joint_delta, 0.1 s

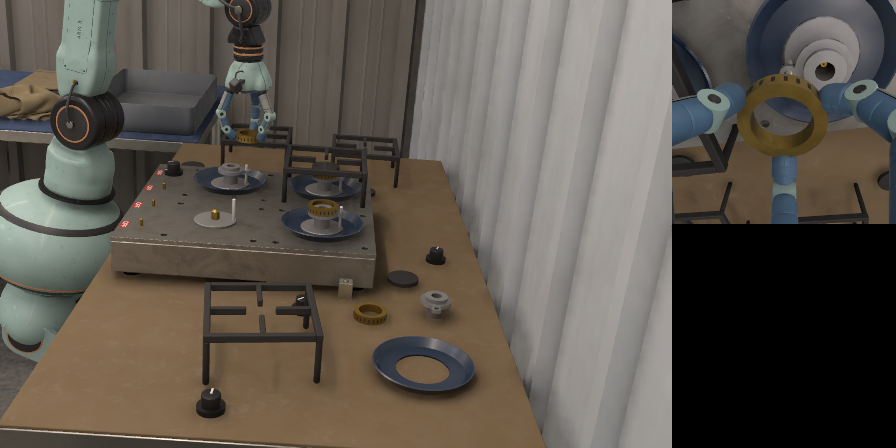R joints 16 -12 115 4 65 -158, 320 -87 198, 3 0 -100, -77 64 -3, 51, tips 0 -35 146, 29 16 146, -28 17 146. Torso joints 181. Base. Camera 493 -1709 659, 1 93 -37, 100 2 7

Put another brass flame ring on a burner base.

R496500499498501505485t500511497i483491494m518492494 B495490500
